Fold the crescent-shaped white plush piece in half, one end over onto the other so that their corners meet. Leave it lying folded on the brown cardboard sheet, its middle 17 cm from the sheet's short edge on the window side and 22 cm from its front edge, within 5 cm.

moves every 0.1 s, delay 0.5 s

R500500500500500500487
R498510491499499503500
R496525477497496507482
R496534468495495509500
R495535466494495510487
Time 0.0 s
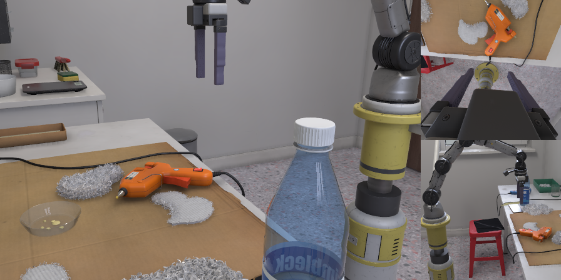C518 R499536458500600500459500591080e564449482

R495535466494495510500
R495536466495495510491
R495536467495496509500
R494535468495496508496
R495534471496497506500
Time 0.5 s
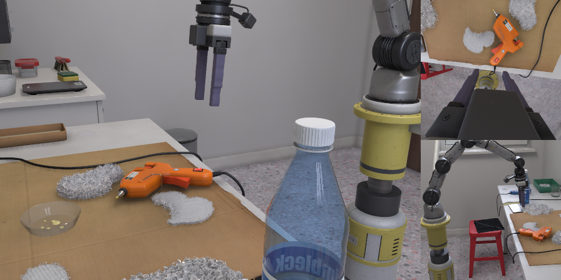C518 R498547447490599495454500589048e563451479

R496533474497498504500
R496529477497499503500
R497526481498499502500
R498522484
R498518487
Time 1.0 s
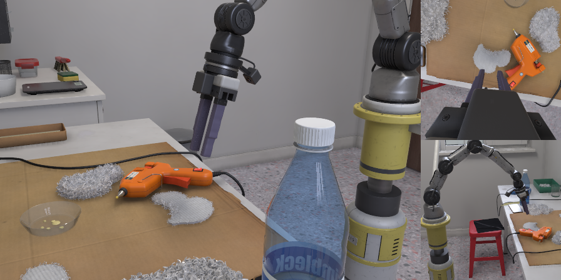C518 R494567429474595484447500585029e560460469

R498512491
hold
hold
hold
hold
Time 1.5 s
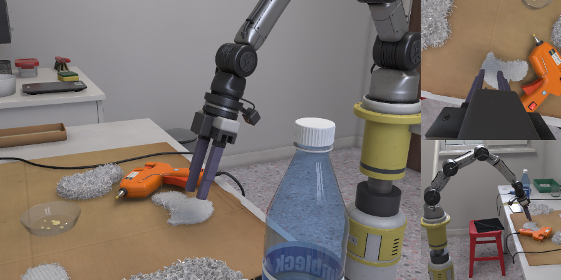C518 R493581418471594481445500584029e554471460

R498508500
R497515500
R497515500
R498511499500500500489
R499506500
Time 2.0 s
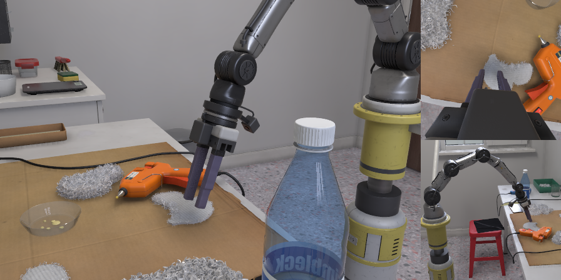C518 R492584416471594481445500584029e553474458

R501503500500500500490
R502503501500500500491
R503503501500500500492
hold
R503504502501500499495
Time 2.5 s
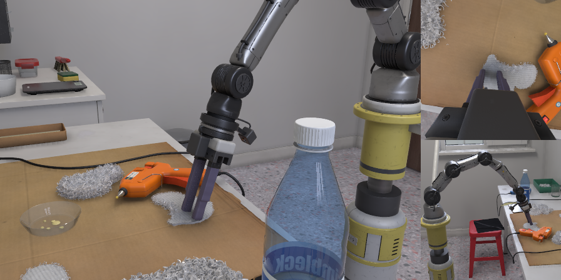C518 R491589416471594481445500584020e551478457

hold
hold
R498492497
R494482493
R488478487
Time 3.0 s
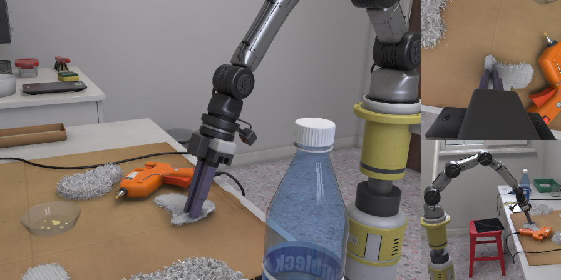C518 R491589416470593480445500584004e551478457

R485481484
R482487481
R479491478
R478494477
R478494475
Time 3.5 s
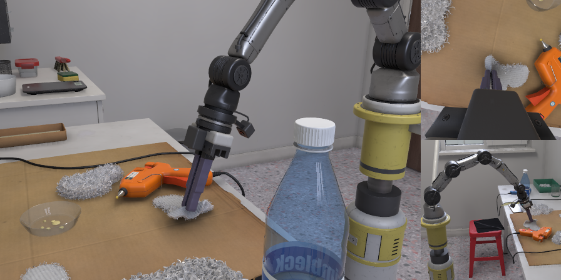C518 R489584414471594481445500584003e551477457

R480494473
R484495471
R494497471
R503498475
R504499485
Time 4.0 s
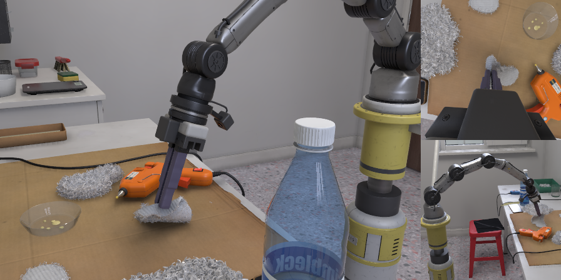C518 R478578403471594481445500584003e548483453

R502500495
hold
hold
hold
R496504505500503500500
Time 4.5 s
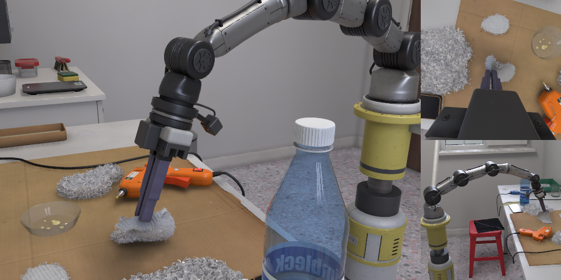C518 R474576388471594481445500584003e546496445

R492508510500506500500
R491510512500506500500
R491510511500505500500
R493510511500504500500
R494510510500503500500
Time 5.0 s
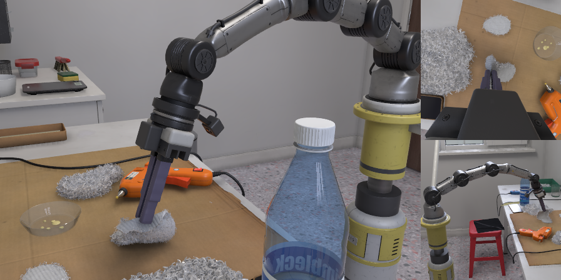C518 R474576388471594481446500584003e546496444

R495510509
R495510508
R497506505
hold
hold
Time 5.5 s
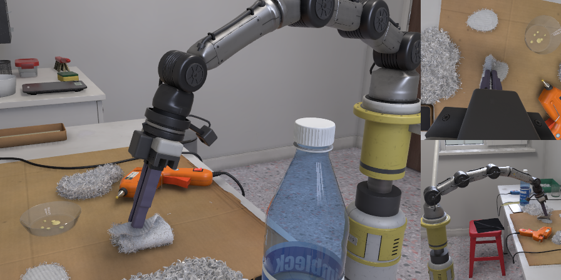C518 R470582394469594484454500589003e544499446

hold
hold
R500500500500500500527
hold
hold
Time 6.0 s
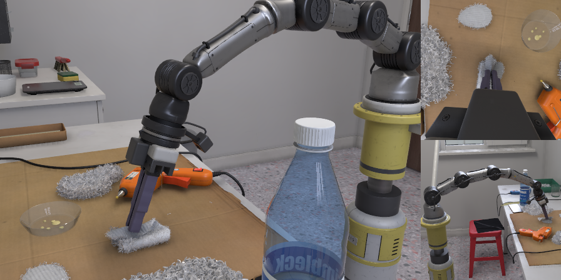C518 R468585397469594484455500589003e542501447

hold
R502493503500500500504
R504481507
R508472510500500501520
R514470512500500500500
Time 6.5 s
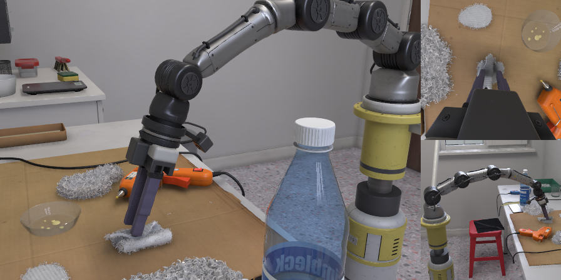C518 R468585397469594484455500589030e542501447

R518469513500500500528
R522468514
R524469513500500499511
R523472512
R517481509
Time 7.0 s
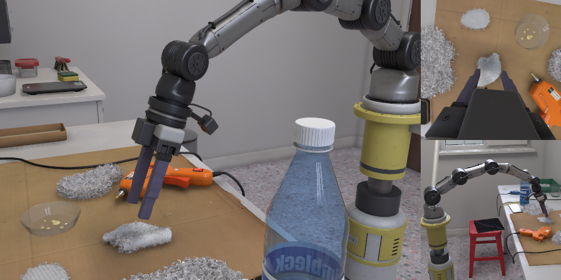C518 R471576400468594484455500589054e544492450

R507491503
hold
R500500500
hold
hold
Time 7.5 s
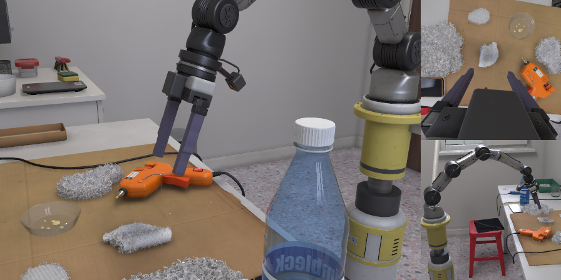C518 R483560407469594484455500589079e554471456

hold
hold
hold
hold
hold
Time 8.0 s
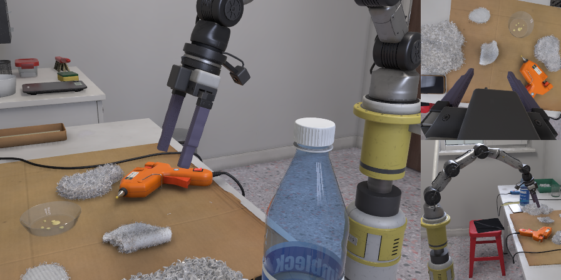C518 R484559407469594484455500589079e556469457

hold
hold
hold
hold
hold
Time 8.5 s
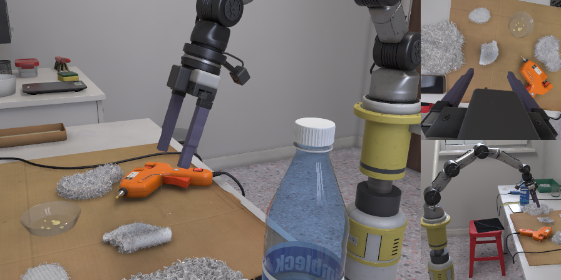C518 R484559407469594484455500589079e556469457

hold
hold
hold
hold
hold
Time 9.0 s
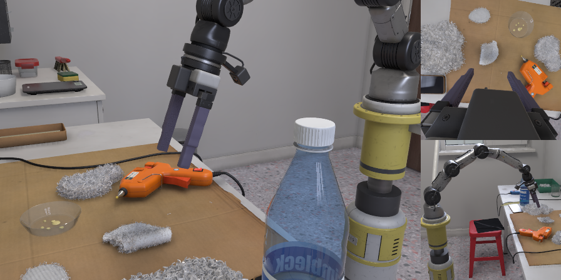C518 R484559407469594484455500589079e556469457

hold
hold
hold
hold
hold
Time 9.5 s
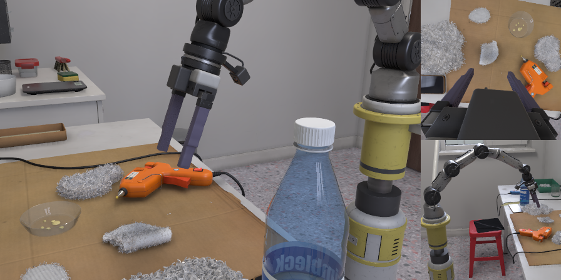C518 R484559407469594484455500589079e556469457

done
